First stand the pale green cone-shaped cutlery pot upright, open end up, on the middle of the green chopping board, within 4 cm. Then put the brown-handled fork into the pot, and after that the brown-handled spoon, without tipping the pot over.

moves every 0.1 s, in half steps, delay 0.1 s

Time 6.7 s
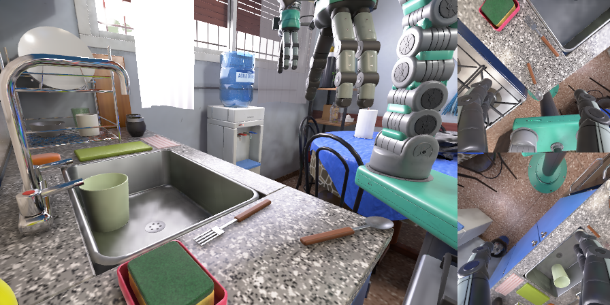C518 R543487428500600500496500400126t500425646i512574647m488574647e606411426 L536505329500600500504500600126t500575645i512426647m488426647e596419323

hold
R494502497500504503500 L503500500
R488506495500510506500 L510504498500500503500
R474514490499520513500 L522508493500498508500
R461522484498532520500 L535512488502498513500
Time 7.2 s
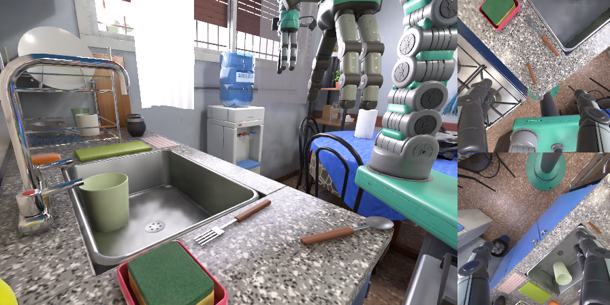C518 R541488427497600500490500400126t500425646i512574647m488574647e606411425 L537506329498600500504500600126t500575645i512426647m488426647e598419323

R448530477496546526500 L550516486502498515500
R433538470489556533500 L561520483502496518500
R423540466484562539500 L571520478501494520500
R420544466477564541500 L578522473501494520500
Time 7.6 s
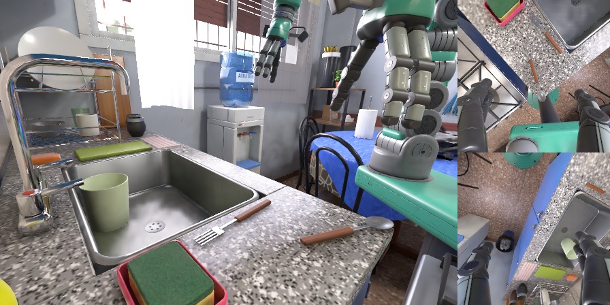C518 R525497421473596500452487414126t500425646i512574647m488574647e605415417 L551511324483599502501499600126t500575645i512426647m488426647e620417319

R420544466473564543500 L582520469501492520500
R419546465467562543500 L586518467501490517500
R417544463461560540500 L582514466501490511500
R417544466455560535500 L572510468499490507500
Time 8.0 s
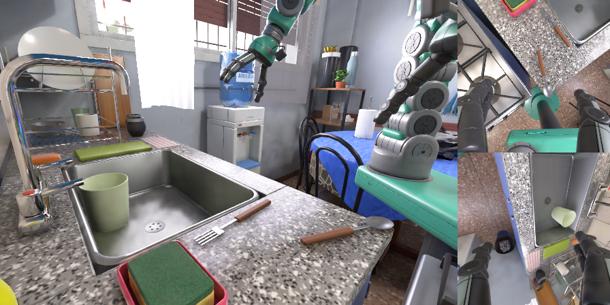C518 R508505415449586497429457445126t500425645i512574647m488574647e603420412 L566515318471596501495497600126t500575645i512426647m488426647e640419317

R416544465451558531500 L561508471499490504500e572510495
R415548463448556525500 L548506476499490504500
R412550464444554520500 L534502483
R412548464441554514500 L523502489500496500500
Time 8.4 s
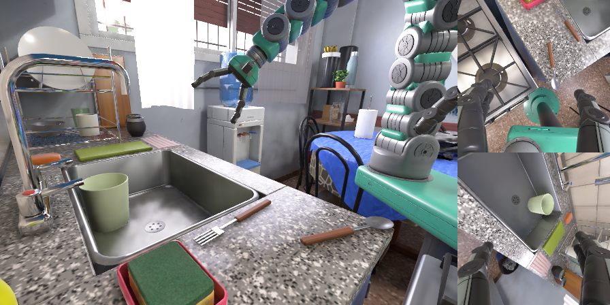C518 R489515407432573494427432498126t500425645i512574647m488574647e592429409 L578516312466594499488497599126t500575645i512426647m488426647e657421315

R410548462440552510500 L511502494500498500500
R409544461437550510500 L505502497
R410548462438548509500
R416550465439546507500 L500500500
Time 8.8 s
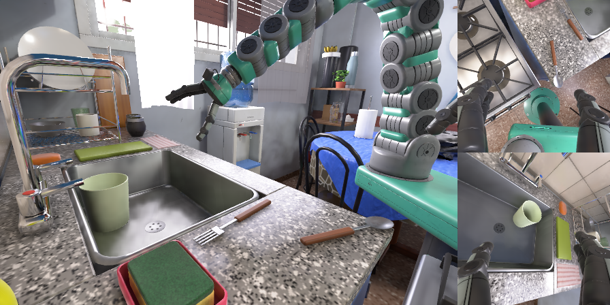C518 R469525399424564490442440555126t500425645i512574647m488574647e573439410 L581517311465594498487497599126t500575645i512426647m488426647e661422315

R421554472441542506500
R425556476445538504500e423582552
R432558480450534501500e435586536
R441562482455530500500e445590528
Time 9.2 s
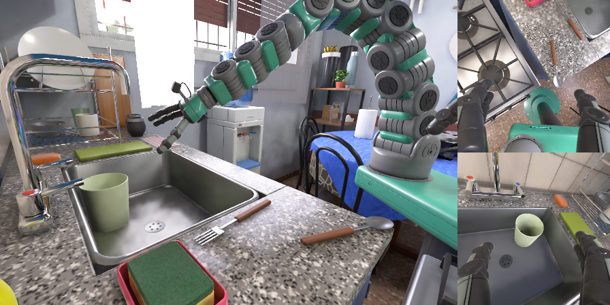C518 R451536393419558488465470589126t500425645i512574647m488574647e555454417 L581517310466594498487497599126t500575645i512426647m488426647e661422315

R451562488460526499500
R461554495470522500500
R471544496479516500500
R481528497486510501500
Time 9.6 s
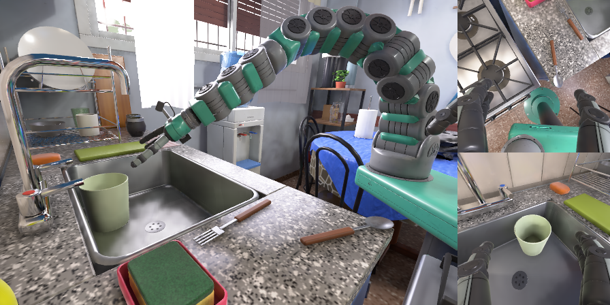C518 R441549391418556488482495598126t500425645i512574647m488574647e545470421 L581517310466594498487497599126t500575645i512426647m488426647e661422315

R491516498492506500500
hold
R499500499
hold
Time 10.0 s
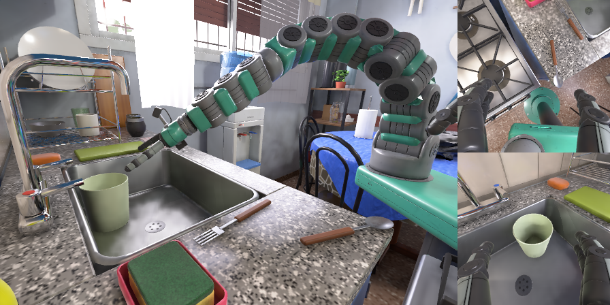C518 R439552391418556488486500599126t500425645i512574647m488574647e543476421 L581517310466594498487497599126t500575645i512426647m488426647e661422315

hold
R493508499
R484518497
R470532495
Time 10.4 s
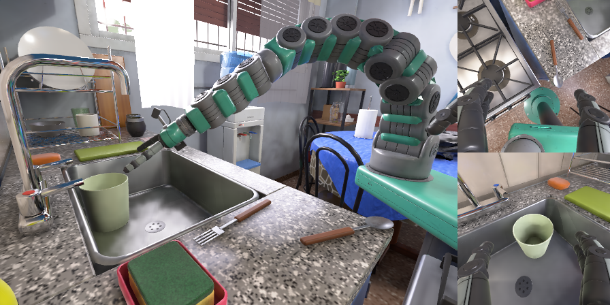C518 R438553391418556488485500599126t500425645i512574647m488574647e543477420 L581517310466594498487497599126t500575645i512426647m488426647e661422315

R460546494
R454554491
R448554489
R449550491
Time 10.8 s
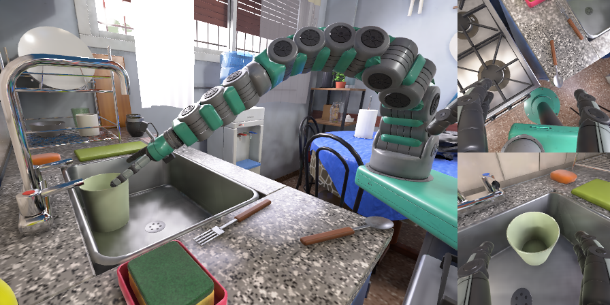C518 R429563389418556488485500599126t500425645i512574647m488574647e536485413 L581517311466594498487497599126t500575645i512426647m488426647e661422315

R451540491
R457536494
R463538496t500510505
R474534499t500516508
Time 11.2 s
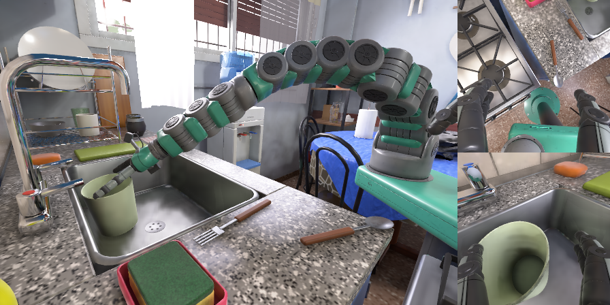C518 R419569387418556485485504599126t500411638i512574647m488574647e529495406 L581516310466594498487497599126t500575645i512426647m488426647e661422315

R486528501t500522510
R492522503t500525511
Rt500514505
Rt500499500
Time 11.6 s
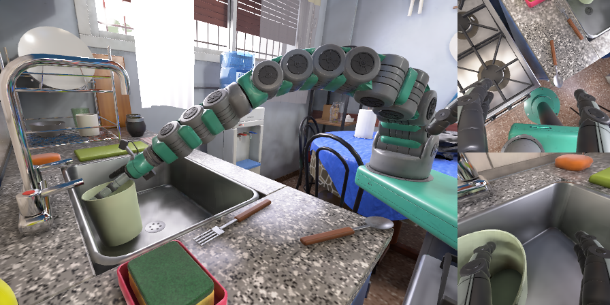C518 R416574387418556487485502599126t500431647i512574647m488574647e526500403 L580517311466594498487497599126t500575645i512426647m488426647e661422315

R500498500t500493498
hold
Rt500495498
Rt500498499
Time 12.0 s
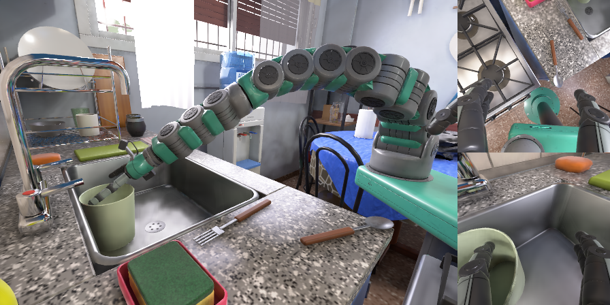C518 R416573387418556488485500599126t500426646i512574647m488574647e526500402 L581517310466594498487497599126t500575645i512426647m488426647e661422315

R504496501
R509490502
R517480505
R527472506
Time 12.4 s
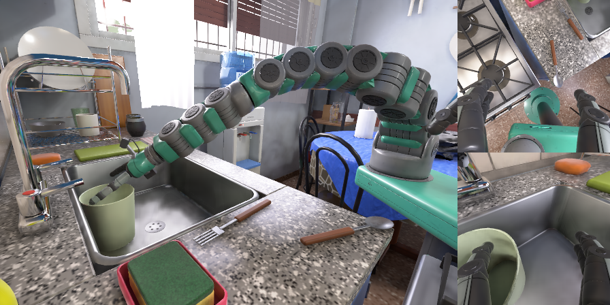C518 R418572387418555488486500599126t500425646i512574647m488574647e527499403 L581517310466594498487497599126t500575645i512426647m488426647e661422315

R541462502
R552454499
R558452493501498499500
R566456481500494497500
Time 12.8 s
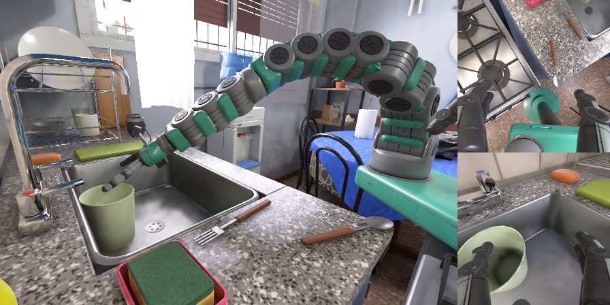C518 R427563388417555488486500599126t500425646i512574647m488574647e533490409 L581517310466594499487497599126t500575645i512426647m488426647e661422315

R572462474500492497500
R576468463500492497500
R572472462501492499500
R562480467500492497500
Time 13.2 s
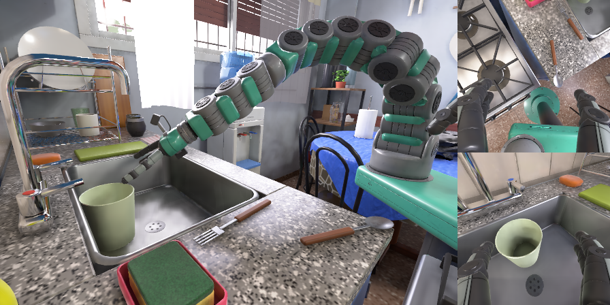C518 R443554380418555484481500598126t500425646i512574647m488574647e543480416 L581517310466594499487497599126t500575645i512426647m488426647e661422315

R545486476500494497500
R526494486
R514500491
R505500497
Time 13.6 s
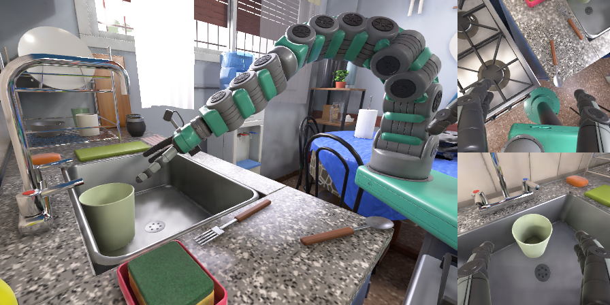C518 R451552376419556482478500598126t500425646i512574647m488574647e548476419 L581517310466594498487497599126t500575645i512426647m488426647e661422315

hold
hold
R493508499
R484518497500498500500
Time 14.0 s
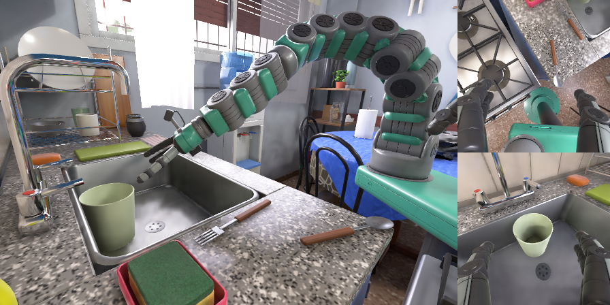C518 R451552376419556482478500597126t500425646i512574647m488574647e548475418 L581517310466594498487497599126t500575645i512426647m488426647e661422315

R473534492
R463546488
R451552488
R448552486
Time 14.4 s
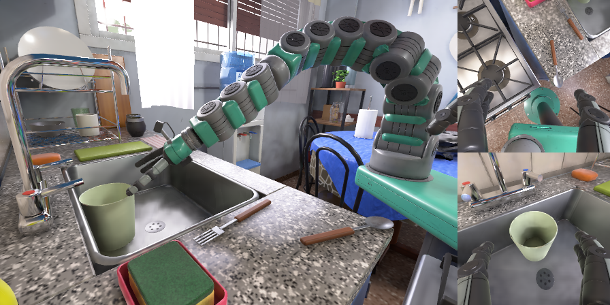C518 R444560374420556481477500597126t500425646i512574647m488574647e544481414 L581517310466594498487497599126t500575645i512426647m488426647e661422315

R447548487
R451542488
R458534489
R466522493
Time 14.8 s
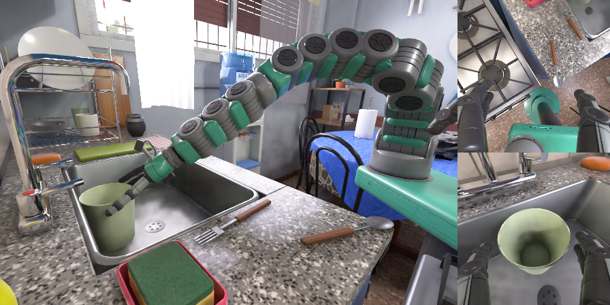C518 R433570371420557480476500597126t500425646i512574647m488574647e537492403 L581517310466594498487497599126t500575645i512426647m488426647e661422315

R478516494
R484506497
hold
hold
